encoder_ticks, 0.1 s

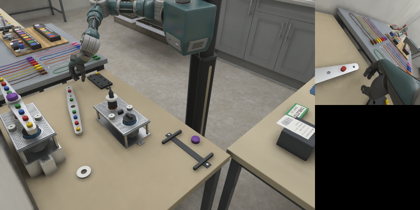R joints 93 39 -107 106 57 -95 123, 549 -164 850, -1 0 -100, 60 -80 -1, 24, tips 15 27 124, 24 66 125, 7 66 125, -10 40 65, -22 40 57. Torso joints 623. Base. Camera 666 937 1458, -36 -71 -60, -89 46 -1
3105,2494,832,3258,2696,969,3446,24,15,27,124,24,66,125,7,66,125,-10,40,65,-22,40,57,623,0,0,2048

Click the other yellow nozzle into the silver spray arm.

3113,2566,813,3359,2700,933,3510,25,15,27,124,24,66,125,7,67,125,-10,40,65,-22,40,59,625,0,0,2048
